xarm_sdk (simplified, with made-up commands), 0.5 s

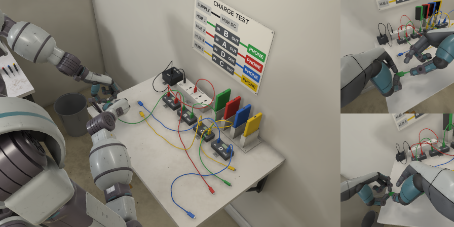R 466 270 875, 8 84 -54, 99 -14 -6, 14, tips 21 34 153, 23 82 155, 9 54 93. L 473 329 840, -5 -33 -94, -99 13 0, 2, tips 24 -42 133, 27 -73 135, 9 -56 79. Base. Camera 73 -696 1882, 41 55 -73, 80 -60 0
right.set_servo_cartesian([465.7, 270.2, 875.3, -173.5, -56.9, 76.5])
right.set_gripper_position(101)
right.move_thumb(21.4, 33.7, 153.0)
right.move_index(22.8, 82.4, 154.8)
right.move_middle(8.8, 54.1, 93.4)
left.set_servo_cartesian([472.8, 328.7, 840.0, 179.9, -19.8, -97.3])
left.set_gripper_position(13)
left.move_thumb(24.2, -42.0, 132.7)
left.move_index(26.9, -72.5, 134.9)
left.move_middle(8.9, -56.0, 79.0)
base.move(0.0, 0.0, 0.0)

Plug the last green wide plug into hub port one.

right.set_servo_cartesian([464.1, 287.7, 851.7, -172.8, -65.0, 71.2])
right.move_thumb(21.6, 34.2, 152.9)
right.move_index(22.6, 82.7, 154.8)
right.move_middle(8.8, 54.0, 93.4)
left.set_servo_cartesian([472.8, 328.4, 840.1, 179.9, -19.7, -97.3])
left.set_gripper_position(0)
left.move_thumb(25.2, -49.6, 129.3)
left.move_index(28.0, -65.7, 131.6)
left.move_middle(8.9, -56.1, 79.1)
base.move(0.0, 0.1, 0.0)
